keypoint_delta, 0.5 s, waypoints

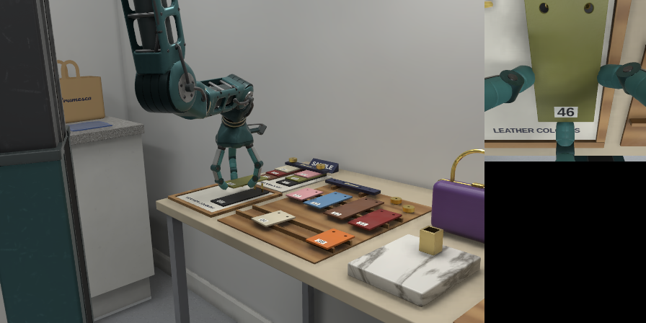R -30 341 1162, 0 100 0, 15 0 -99, 60, tips 0 -38 153, 34 20 152, -32 18 152. Base. Camera 1193, -1 24 97, 100 4 0

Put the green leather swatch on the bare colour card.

R501507500503500485499501514t500507498i492492498m505498499 B500500500
